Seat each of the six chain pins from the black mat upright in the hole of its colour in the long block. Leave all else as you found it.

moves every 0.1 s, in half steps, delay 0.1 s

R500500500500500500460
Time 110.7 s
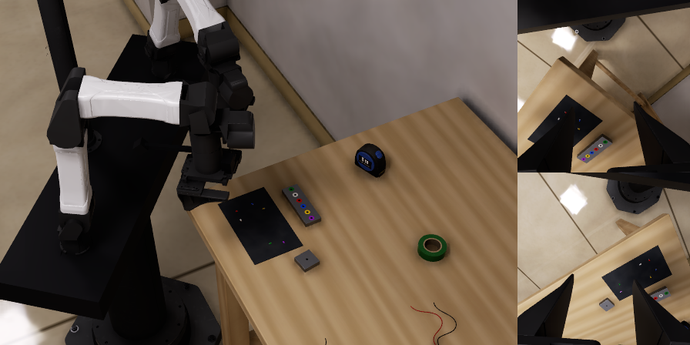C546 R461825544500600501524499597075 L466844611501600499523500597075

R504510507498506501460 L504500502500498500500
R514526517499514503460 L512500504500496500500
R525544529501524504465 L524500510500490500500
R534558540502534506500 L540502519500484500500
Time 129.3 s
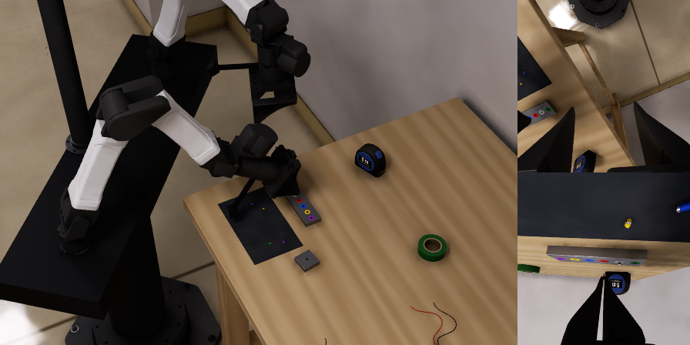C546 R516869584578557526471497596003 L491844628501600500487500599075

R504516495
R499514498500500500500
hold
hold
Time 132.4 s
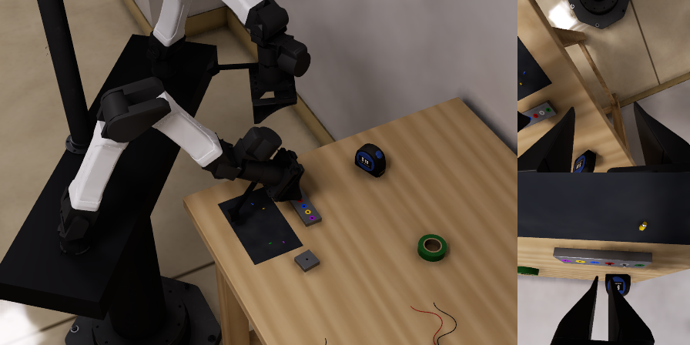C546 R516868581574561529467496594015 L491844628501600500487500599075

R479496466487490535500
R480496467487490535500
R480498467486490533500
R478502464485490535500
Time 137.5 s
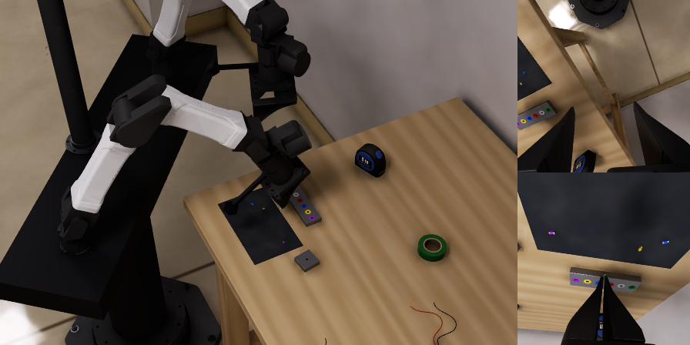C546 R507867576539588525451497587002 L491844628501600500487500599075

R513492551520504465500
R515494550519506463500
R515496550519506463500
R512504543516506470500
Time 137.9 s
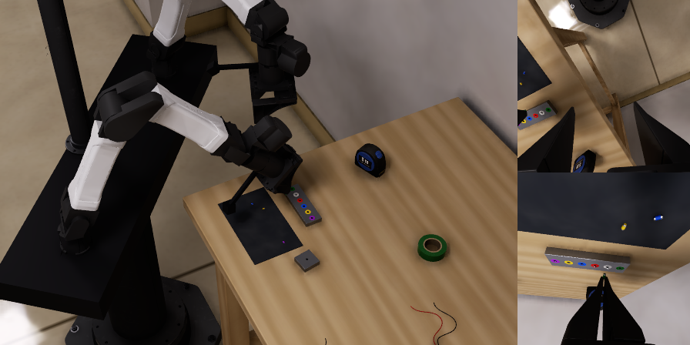C546 R510867586560572535453497588002 L491844628501600500487500599075

R506512534512504475500
R506514527511502481500
R505516521507502486500
R502518513504502492500
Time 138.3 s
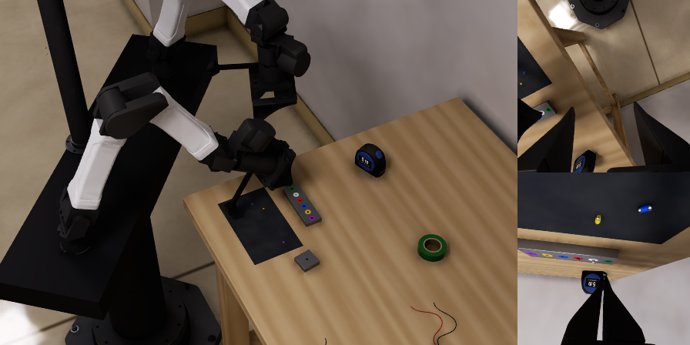C546 R512868593572557539454497589002 L491844628501600500487500599075

R497518507502502496500
R497516502
R498514501
R498510501
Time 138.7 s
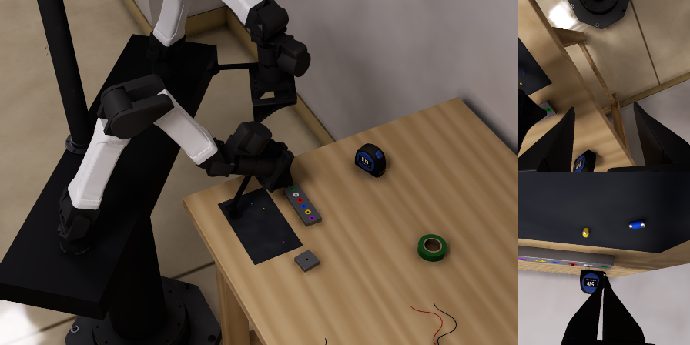C546 R512870594574555539455497589002 L491844628501600500487500599075

hold
hold
R501510497
R502514496499502498500
R499514498
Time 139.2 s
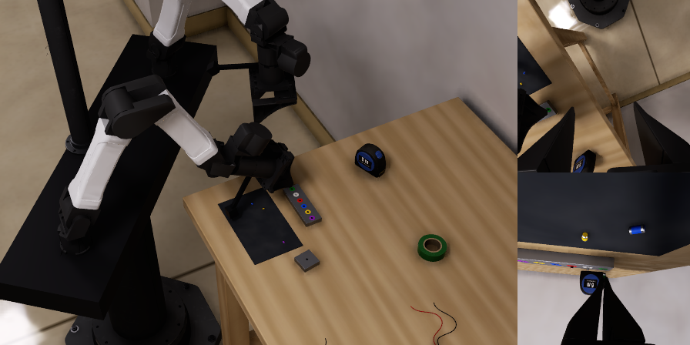C546 R512871593574555539455497589002 L491844628501600500487500599075

R501512494
R500514500498502501500
R500516500498502501500
R501518494
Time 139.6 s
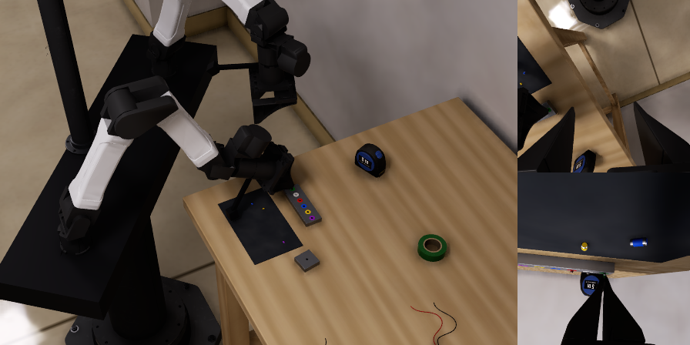C546 R513872594574554539455497589002 L491844628501600500487500599075

hold
hold
hold
R495506496
R495498496498502504512
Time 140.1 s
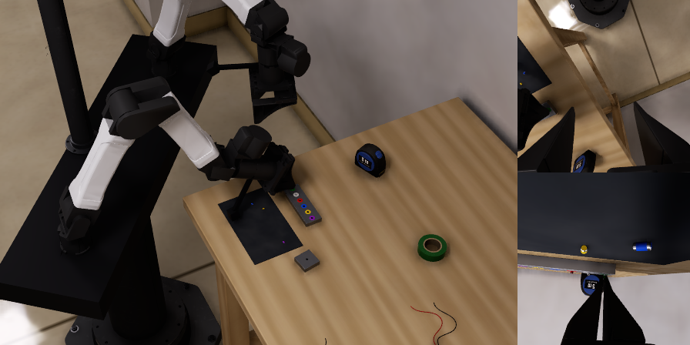C546 R513872594575553539456498590003 L491844628501600500487500599075

R495498496
hold
R501496497
R502492499
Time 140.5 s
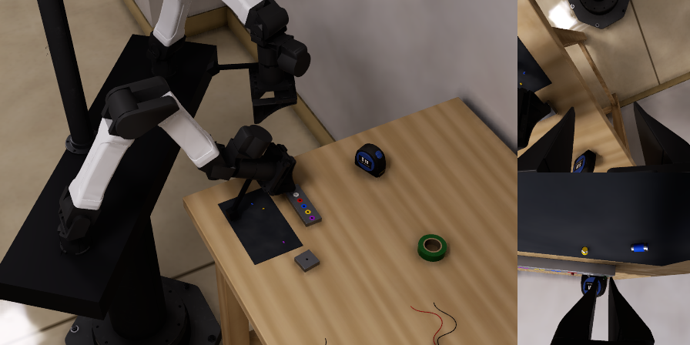C546 R513873593575555538456498590015 L491844628501600500487500599075

R501482502501500497500
R501472502502498496500
R501476502
hold
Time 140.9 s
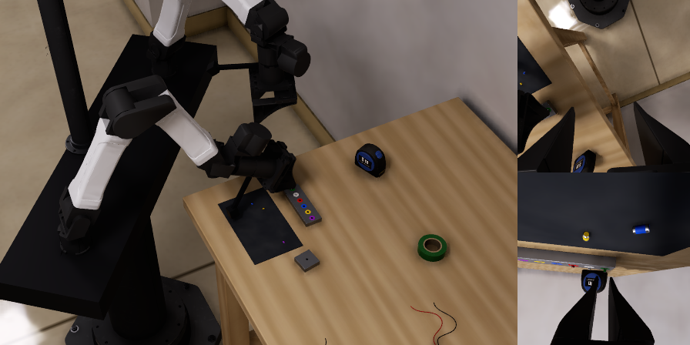C546 R513869593575553539455497589015 L491844628501600500487500599075

hold
hold
R503508505492498510486
R507516507487498521500
R513516505485498525500
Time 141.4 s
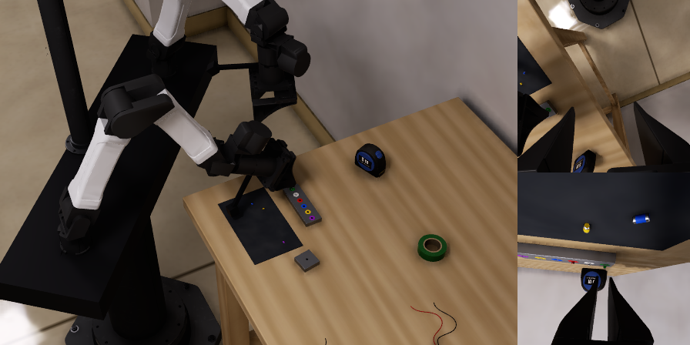C546 R513870594574556538455498589004 L491844628501600500487500599075

R508516504485500525500
R502518503490500517500
R497520502
hold
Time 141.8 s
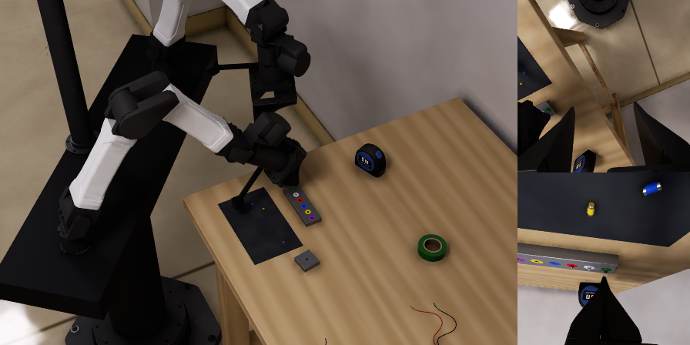C546 R515872595565568533455499589000 L491844628501600500487500599075

hold
hold
R495500496500500500500
R496492493
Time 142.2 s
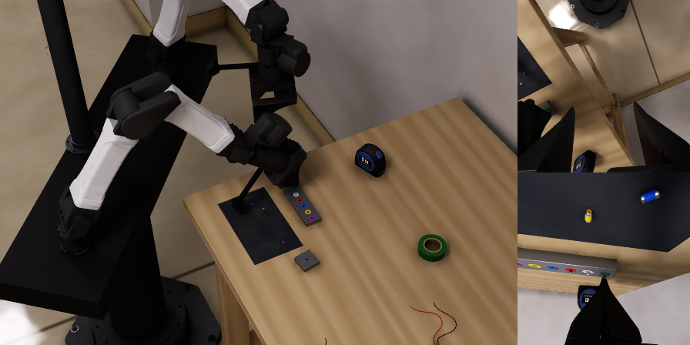C546 R515873594565569533455499589000 L491844628501600500487500599075

R489492495499500498500
R488494493
R493496490
R495496496500500500514
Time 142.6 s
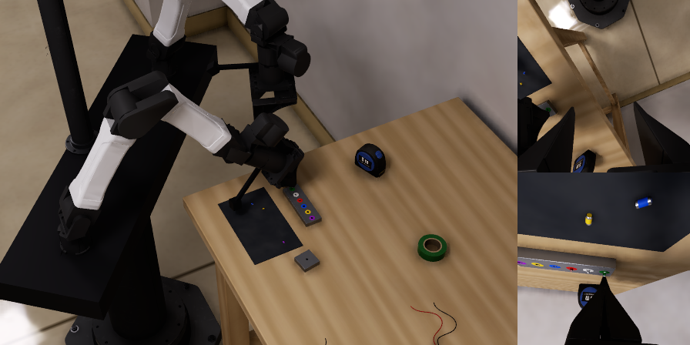C546 R514872594565568533455499589000 L491844628501600500487500599075

R496488498
R499478498
R499480496
hold
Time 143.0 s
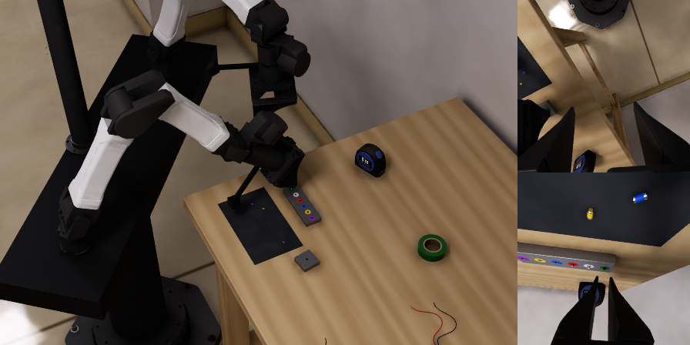C546 R513870594565568533455499589014 L491844628501600500487500599075

hold
hold
R504490499
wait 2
R498486501499506503500
R493482500496516508500
R488482493493524514500
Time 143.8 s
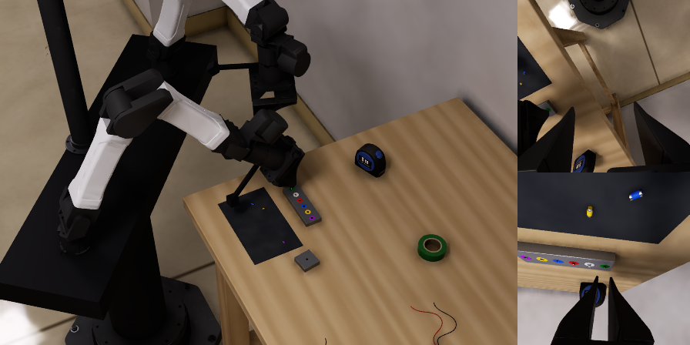C546 R513869594564570531458499591014 L491844628501600500487500599075

R483488492492528520500
R479494490493530522500
R479500490493532522500
R479504490492532524500
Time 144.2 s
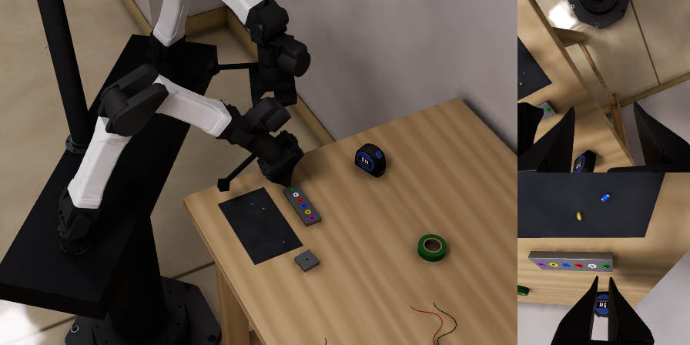C546 R508867591558581513478499598014 L491844628501600500487500599075

R476504490494532526500
R477502484496532527500
R480502482498532526500
R478502489500532524500
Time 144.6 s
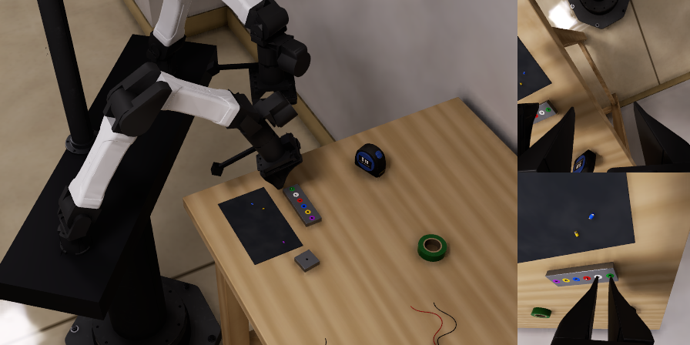C546 R505868589546589501498500600014 L491844628501600500487500599075

R477502491502532525500
R478502489502532525500
R479504487504532524500
R477506487504532524500
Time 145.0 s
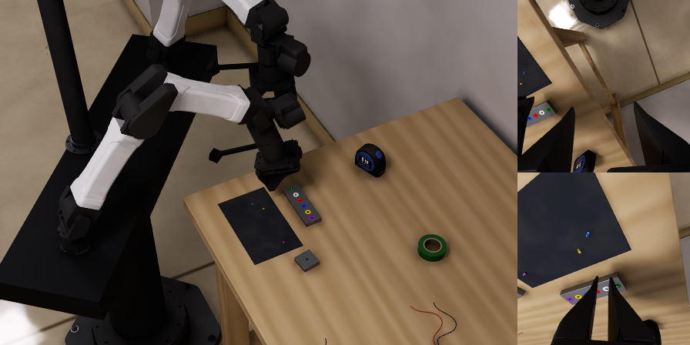C546 R500868587528596494522500598014 L491844628501600500487500599075

R475506488505532525500
R477506491507530524500
R477508491508530523500
R477510491510532522500
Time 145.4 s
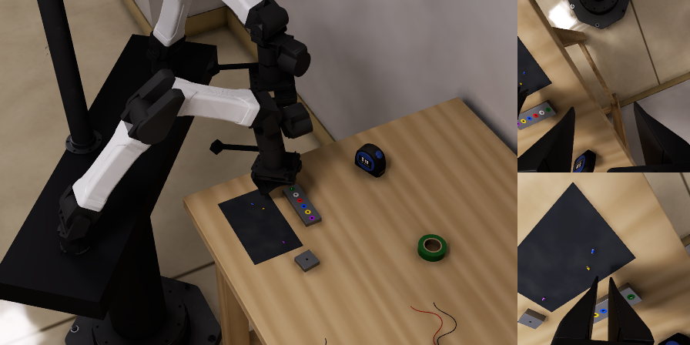C546 R495869584510599494541501591014 L491844628501600500487500599075

R476510490510532522500
R479512490512528521500
R480516492510524518500
R485516496509518513500
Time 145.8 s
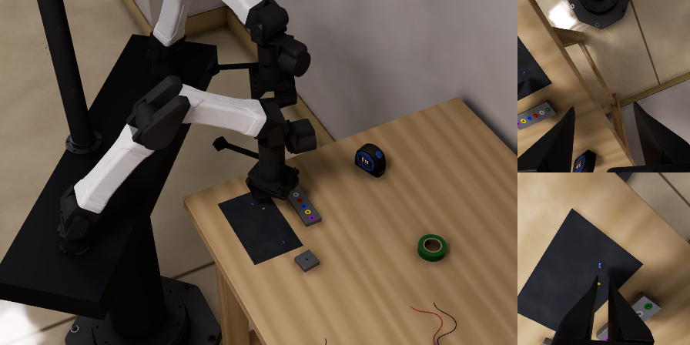C546 R491870583497600500556502583014 L491844628501600500487500599075

R489518498507512510500
R492518498504508507500
R493518497502506506500
R496516498
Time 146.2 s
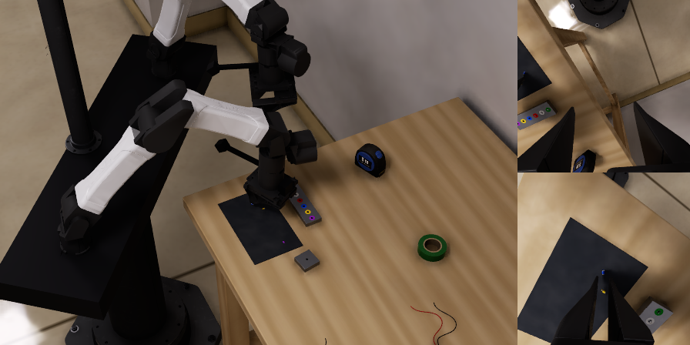C546 R490873582492600504562502578014 L491844628501600500487500599075

R499514498
hold
hold
hold
R501504502500494500500
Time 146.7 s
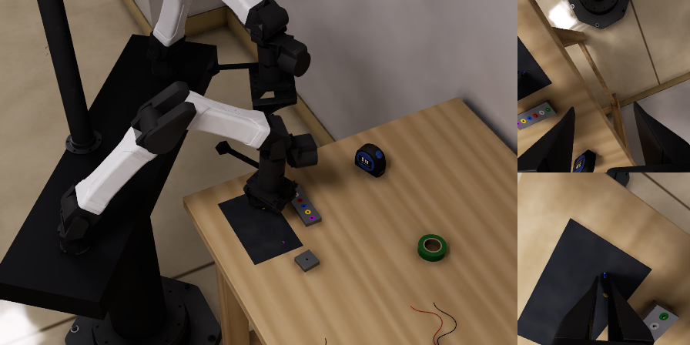C546 R489874582491600503563503578014 L491844628501600500487500599075

R501504504500486500500
R502502503499482498500
R501502504499482498500
R501502504500484500500
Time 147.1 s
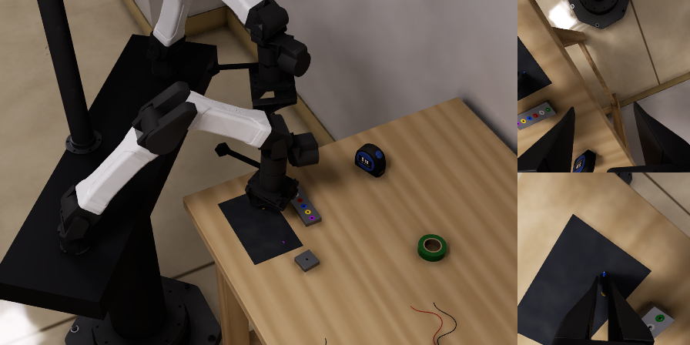C546 R490874582492600502556503583014 L491844628501600500487500599075

R501502502500488500500
hold
hold
hold
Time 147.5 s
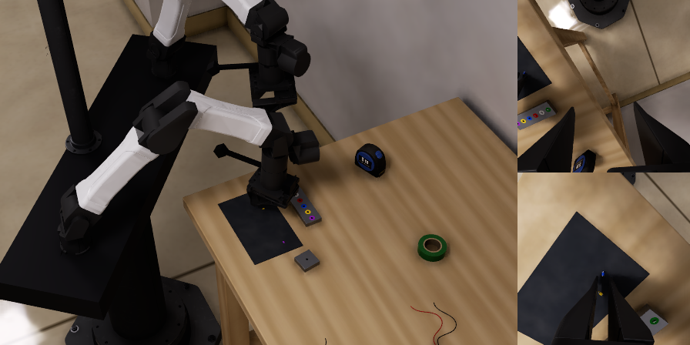C546 R490874583493600502550502586014 L491844628501600500487500599075

R497506499
R496510498
R496512498498498504500
R496514501
R499512498
R499508498
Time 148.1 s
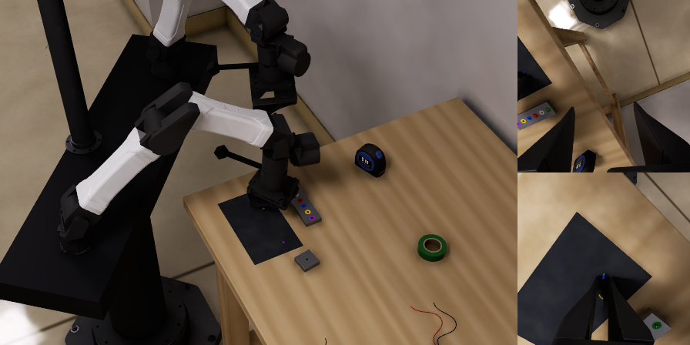C546 R490876582491600502550503586014 L491844628501600500487500599075

R498506501
hold
hold
R499506498498500501494
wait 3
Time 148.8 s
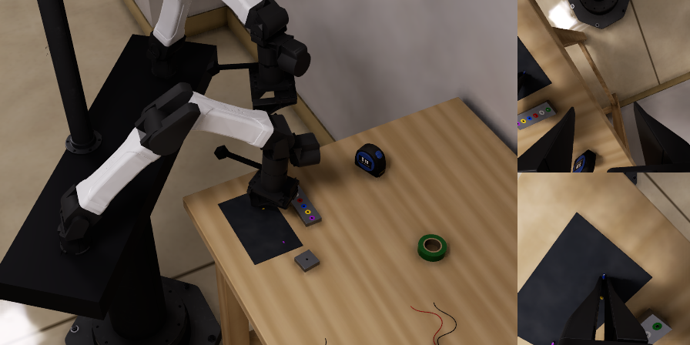C546 R490876582491600502550503586006 L491844628501600500487500599075

R500508500497498499494
hold
R499506498500500500500
hold
R498508501
hold
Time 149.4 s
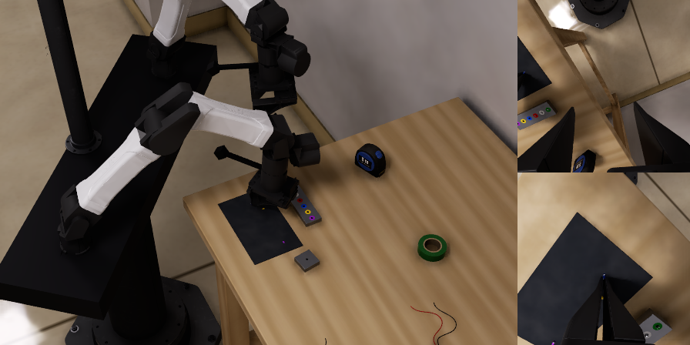C546 R490876583491600502550503586003 L491844628501600500487500599075

hold
R501486502499498498500
R505468504499498496500
R514468503497494488500
R523476499494490480500
R529480497489484473500
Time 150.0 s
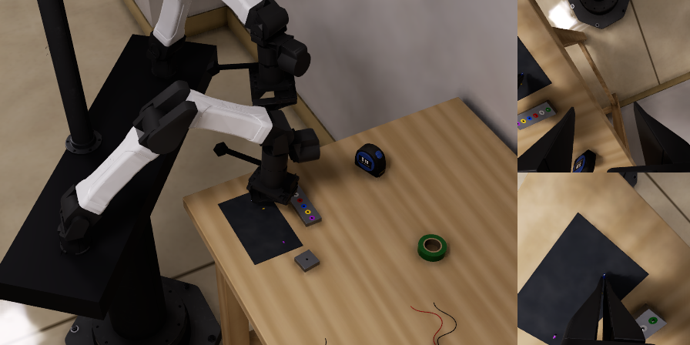C546 R490872583493600501549503587003 L491844628501600500487500599075

R534480496489482469500
R534480496489480466500
R535482495488480465500
R535484495488480465500
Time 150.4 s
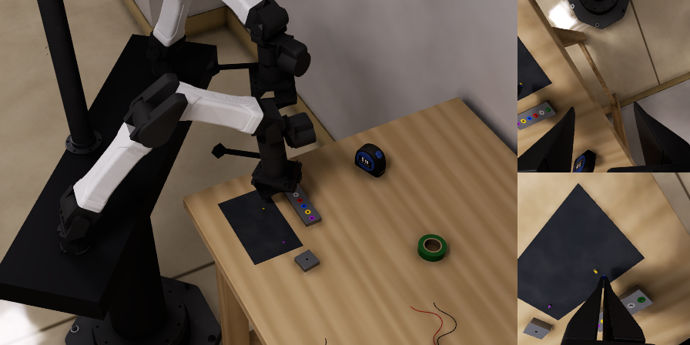C546 R496869582513599494539500592003 L491844628501600500487500599075

R537486497489480466500
R535486498491480465500
R535486498493480464500
R535488498494480463500
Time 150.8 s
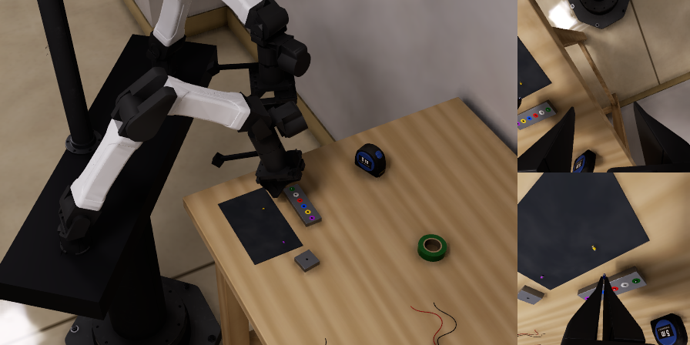C546 R503867582537593491526499596003 L491844628501600500487500599075

R537490497494480463500
R536492493495480465500
R537492490497480463500
R533492495497480463500
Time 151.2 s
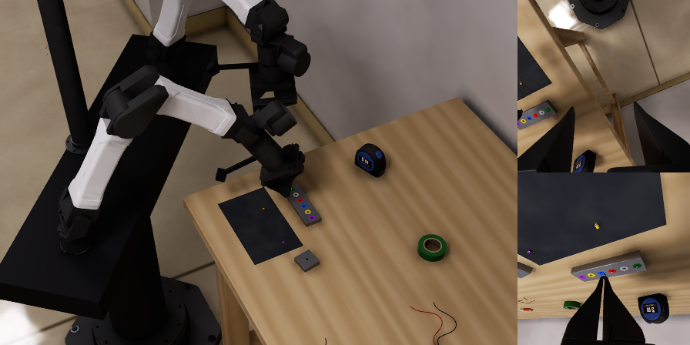C546 R511867580561579495511497599003 L491844628501600500487500599075

R531494496498480465500
R528504495500482471500
R523514494500484476500
R519514497501488480500
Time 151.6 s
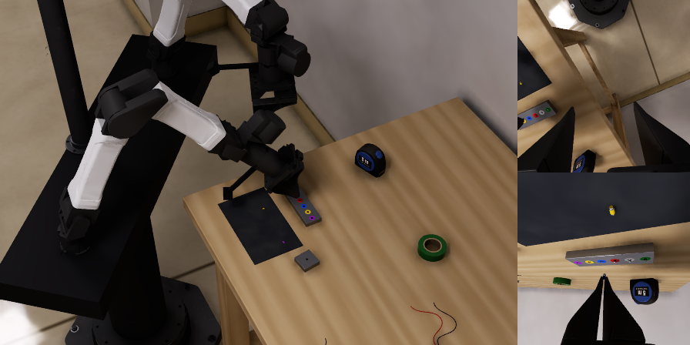C546 R516867580576566503499497600003 L491844628501600500487500599075

R512516497500490486500
R506518498500494493500
R501520497499496496500
R499518498
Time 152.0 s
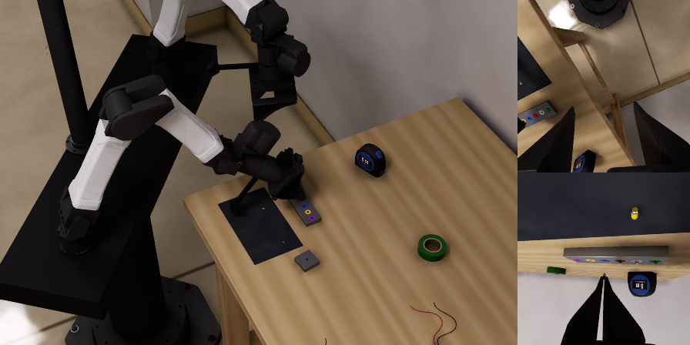C546 R520869579582556508492497600003 L491844628501600500487500599075

R498514497
R499510498
hold
R499506498
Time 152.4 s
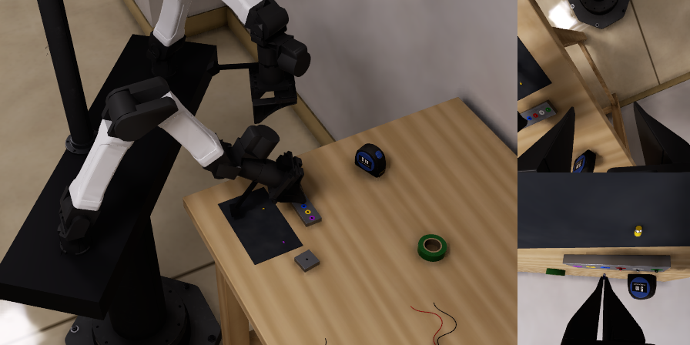C546 R520870579583555509491497600003 L491844628501600500487500599075

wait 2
R497510499499498503500
R498514501
R499516498
R501516497
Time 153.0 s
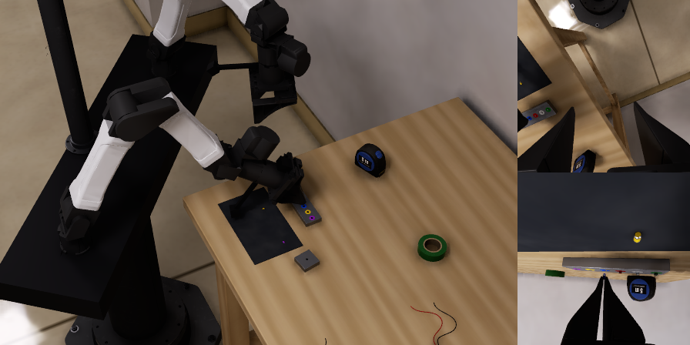C546 R519872579582556509491497600003 L491844628501600500487500599075

R502514499
R502516496498500501500
hold
R498514497
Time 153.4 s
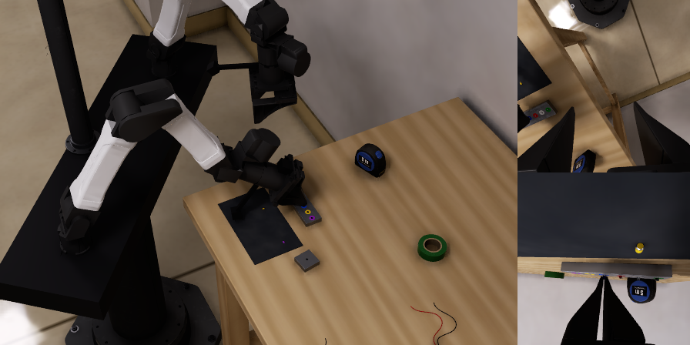C546 R520873579583555509491497600003 L491844628501600500487500599075

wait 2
R496506498
R496500501499498503512
R498500497
R497498499
hold
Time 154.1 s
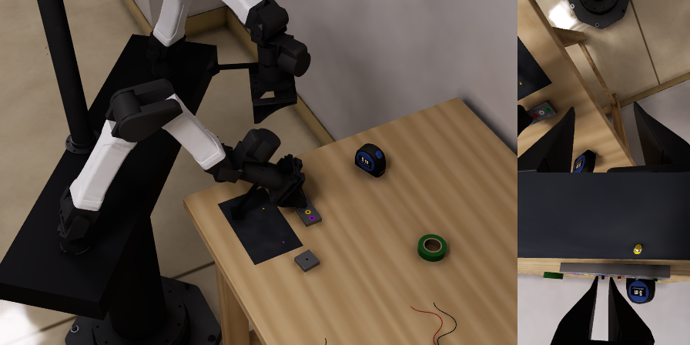C546 R520873580582556510490497599015 L491844628501600500487500599075

R498498497
R499488496500500500500
R501478497501500497500
R500480500
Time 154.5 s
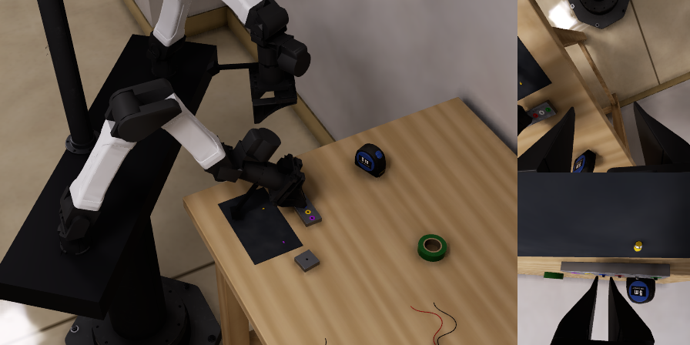C546 R520872580583556510491496599015 L491844628501600500487500599075

R499490498
hold
hold
R497490499500498507500
R494482499500496514500
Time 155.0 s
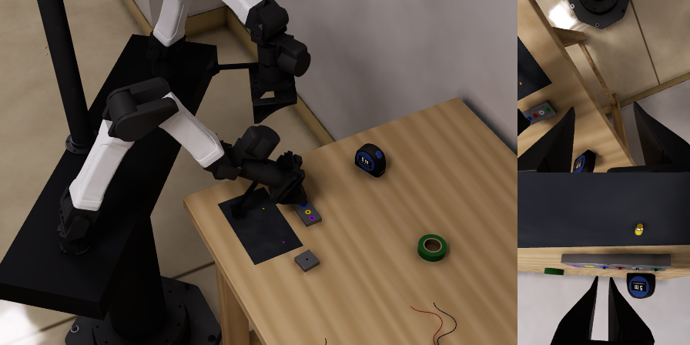C546 R520870580583555510490496599015 L491844628501600500487500599075

R488478501499494523500
R480482499496494529500
R474490498495494535500
R470498499494492538500
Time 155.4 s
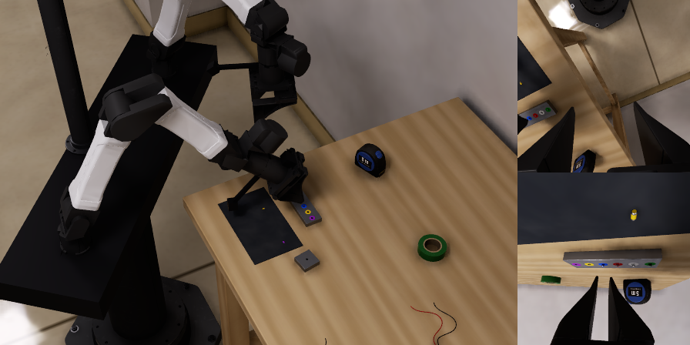C546 R517868580573567512488496599015 L491844628501600500487500599075

R473498499496492537500
R474498501495492535500
R472502502493492536500
R470504501491492537500
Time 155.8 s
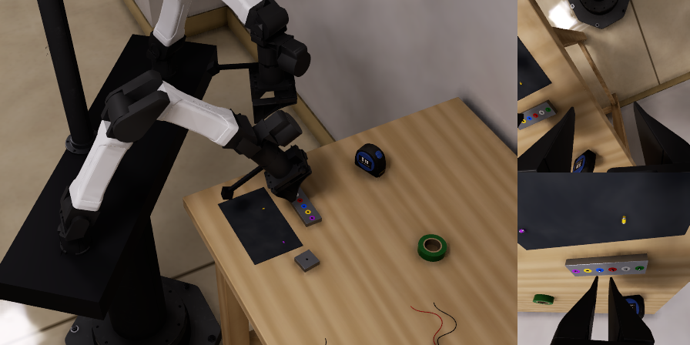C546 R512867580554583512483497599015 L491844628501600500487500599075

R470506501491492537500
R469504504493490536500
R469506504492490534500
R469506504490490536500
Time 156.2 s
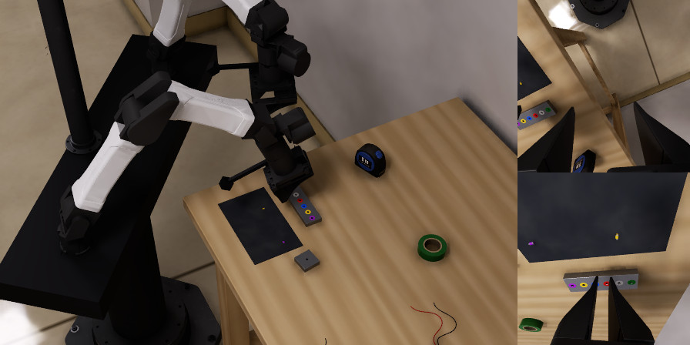C546 R505868580528596509478498597015 L491844628501600500487500599075

R469510504490490536500
R471512503489490534500
R471514500490492531500
R477514499491492526500
